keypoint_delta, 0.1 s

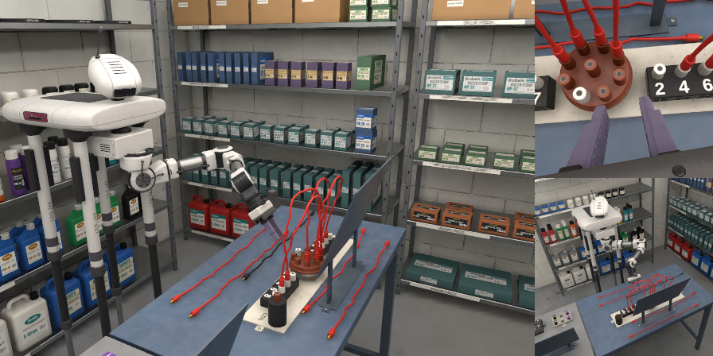R 31 676 1411, 55 78 -30, -37 -10 -92, 32. Base. Camera 835, 0 31 95, 100 1 0

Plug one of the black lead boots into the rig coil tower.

R481481506476519507487511504
